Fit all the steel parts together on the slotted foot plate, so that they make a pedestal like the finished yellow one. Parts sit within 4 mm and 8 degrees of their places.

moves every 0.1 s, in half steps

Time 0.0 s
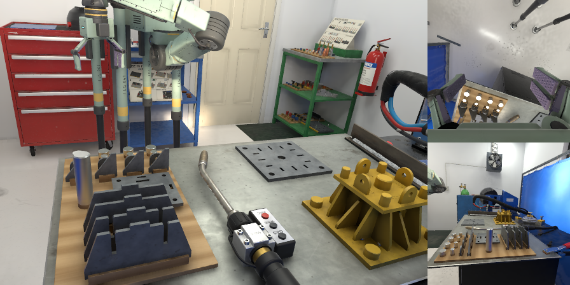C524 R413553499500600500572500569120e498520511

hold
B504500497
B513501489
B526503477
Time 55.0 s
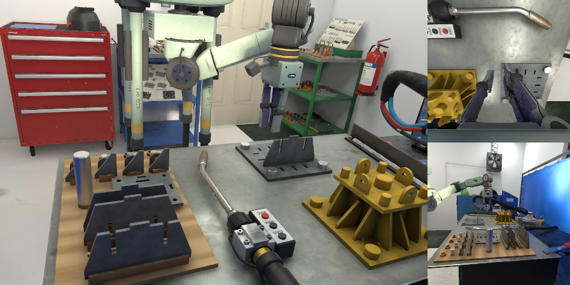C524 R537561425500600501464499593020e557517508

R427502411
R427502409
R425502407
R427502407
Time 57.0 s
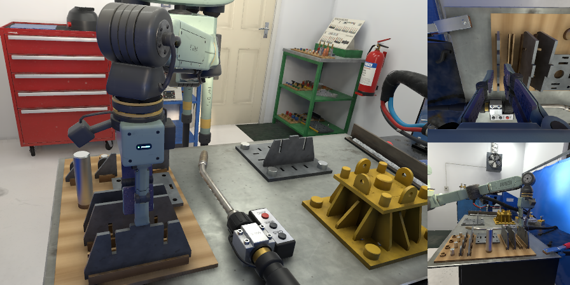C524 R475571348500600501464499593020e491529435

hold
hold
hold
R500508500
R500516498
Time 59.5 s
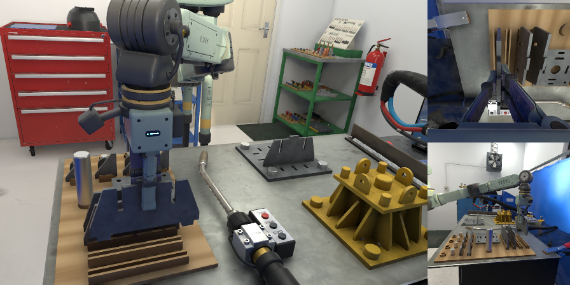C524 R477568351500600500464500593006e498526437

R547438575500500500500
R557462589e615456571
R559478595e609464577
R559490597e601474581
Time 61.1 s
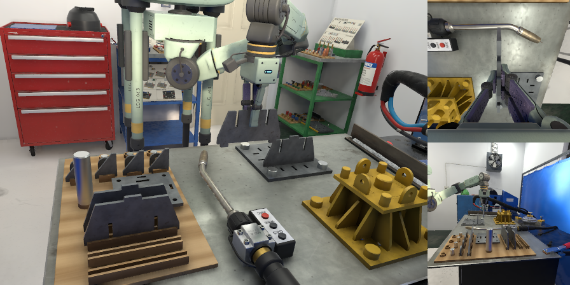C524 R526561431500600500464500593006e559520509

R561500597e509508616
R561500597e505518612
R561500597
R559504595e493526606
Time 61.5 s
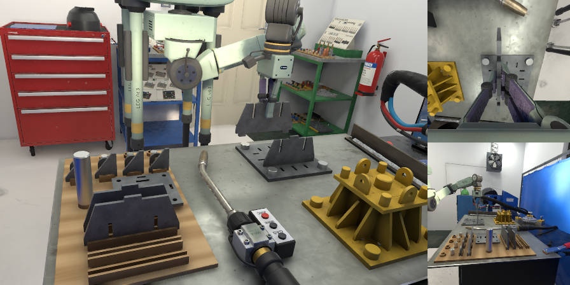C524 R539561450500600500464500593006e560523532

R559510593500500500500e481516610
R557526591e465500614
R553540585e463506602
R543556569
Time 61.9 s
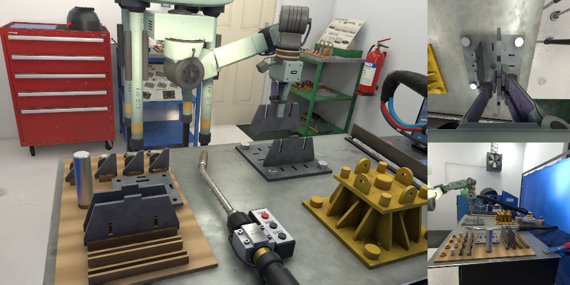C524 R550568469500600500464500593006e554526555

R529564546
R516564526
R508552512
R502536504
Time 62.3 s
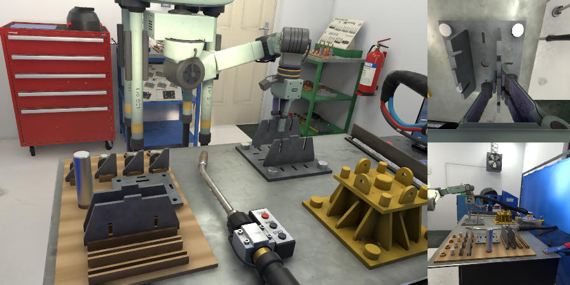C524 R553581474500600500464500593006e553534563

R500522502
R500508500
hold
hold
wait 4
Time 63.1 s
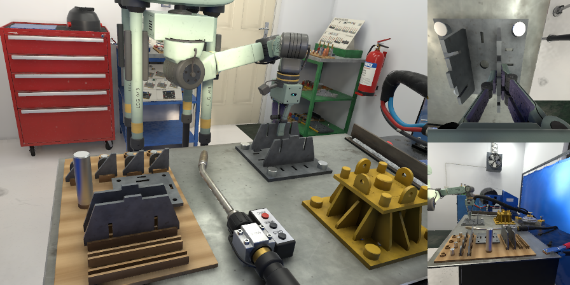C524 R553583474500600500464500593006e553536563

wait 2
R498502500502500500500
R498506500
R498506500
R500504500
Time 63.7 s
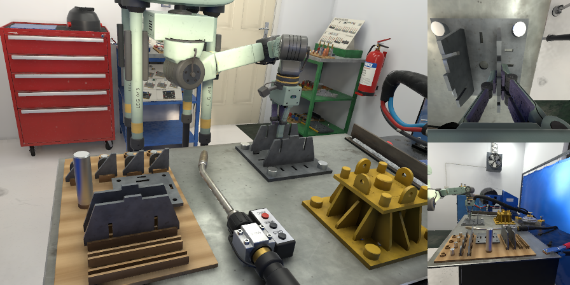C524 R553585474500600501464499593006e554536563

R500504500
R500506500
R500506500
R500506500
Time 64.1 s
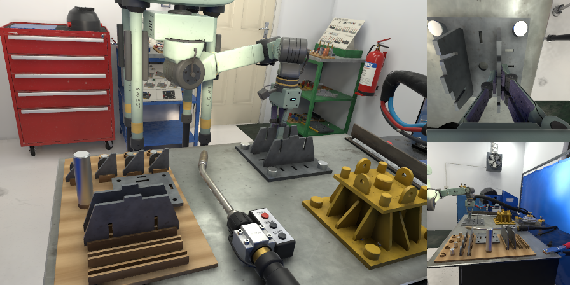C524 R553587474500600501464499593006e554537563

R500504500
R500504500
hold
hold
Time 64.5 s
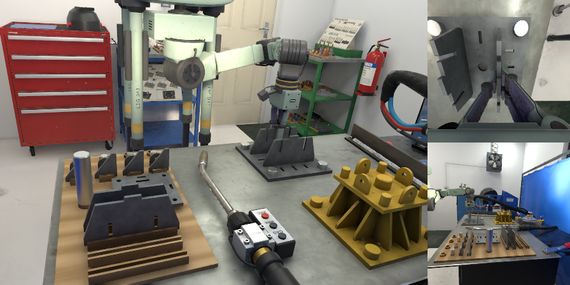C524 R553588474500600501464499593006e554538563

R500504500500500500511
hold
hold
hold
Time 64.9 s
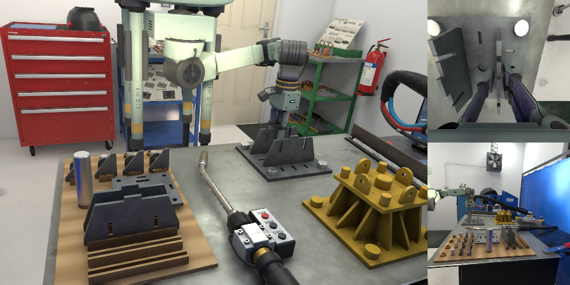C524 R553588474500600501464499593017e554538563

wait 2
R500488500
R500472500
R500450500
R498430500
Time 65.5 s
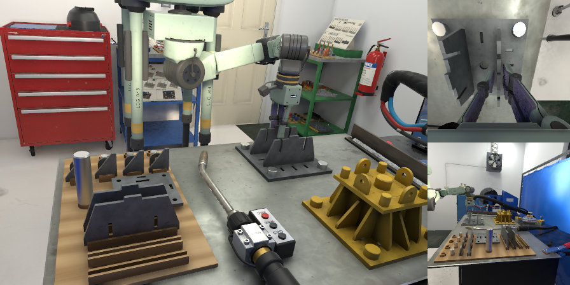C524 R553584474500600501464499593017e553535563

R496410496
R488402488502500500503
R466422462
R443450435e511444432
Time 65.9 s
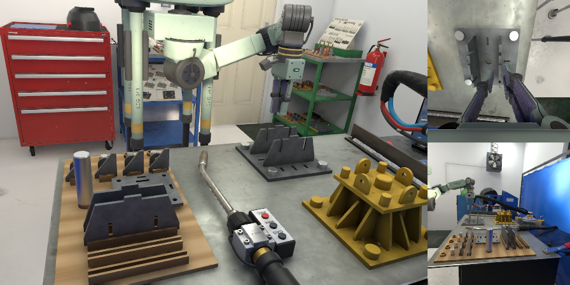C524 R550565470500600501464499593020e553525557

R429476419500500500500e513450418
R425488415e513456410
R423496415e521484402
R423500413e523498390
